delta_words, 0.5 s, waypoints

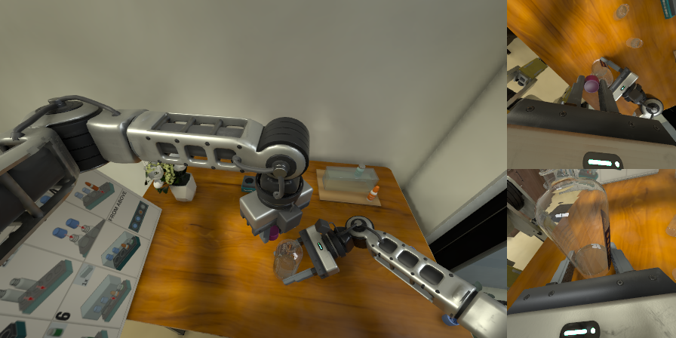R 76 542 193, -88 42 -23, -26 0 97, 59. L 37 368 197, 0 100 0, 85 0 52, 27. Base. Camera 568, 0 70 71, 100 0 0

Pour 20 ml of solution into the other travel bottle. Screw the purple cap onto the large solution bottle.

R right 0 close 10 L right 46 down 31 near 3 ccw 28 close 27 B500500500
